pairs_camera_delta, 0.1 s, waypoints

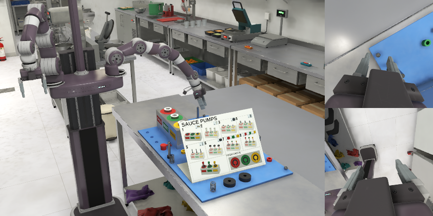R -627 -75 1806, 4 93 37, -92 19 -35, 94. L 279 -15 2492, 37 89 26, -27 37 -89, 50. Base. Camera 1023, -4 -93 -37

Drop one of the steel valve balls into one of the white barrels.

R: position x=-1 y=+1 z=-1 | L: position x=+2 y=+17 z=+7 rotation rx=-0.1 ry=+0.9 rz=-1.5 | base forward=+0 left=+0 turn_left=+0.0
